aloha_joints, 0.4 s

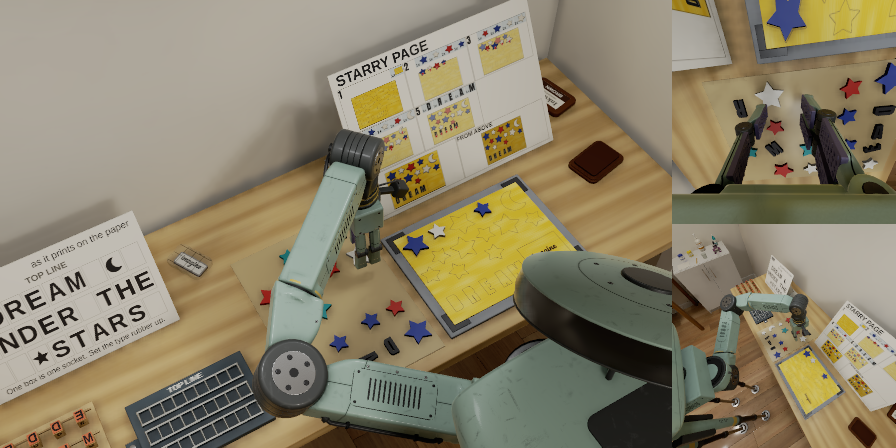R joints -64 103 75 111 72 99 46, 663 46 918, 0 -1 -100, -99 11 0, 43. Torso joints 585. Base. Camera -101 448 2147, 54 -25 -80, -48 -88 -5
[-1.114, 1.803, 1.302, 1.933, 1.254, 1.724, 0.809, 0.35, 0.585, 0.000, 0.000, 0.000]

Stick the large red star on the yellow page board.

[-1.254, 1.809, 1.354, 1.826, 1.283, 1.713, 1.107, 0.36, 0.586, 0.000, 0.000, 0.000]
